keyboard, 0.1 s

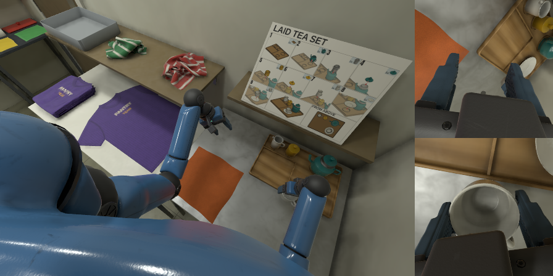R 374 790 211, 3 99 17, 98 1 -21, 73. L 70 627 451, 53 85 2, 85 -53 4, 59. Base. Head 19 57. Camera 883, 0 84 54, 100 0 0

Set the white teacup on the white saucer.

R> d14 w2 q4 x13
